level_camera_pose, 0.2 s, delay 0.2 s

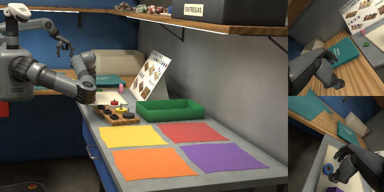R -304 490 2085, 0 100 0, 0 0 100, 50, tips 17 13 124, 27 80 125, 6 80 125, -13 40 66. L -502 342 2390, 1 100 1, -87 1 -49, 65, tips 17 -6 124, 27 -87 124, 6 -88 124, -13 -40 67. Base. Camera 549, 1 24 97, 100 -5 0
R424622771500600500500500600050t500500500i500500500m500500500r500500500 L375585848501600501413501451065t500500500i500500500m500500500r500500500 B500500500

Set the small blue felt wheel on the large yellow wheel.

R424631771500600500499500600051 L375585848501600501413501451064
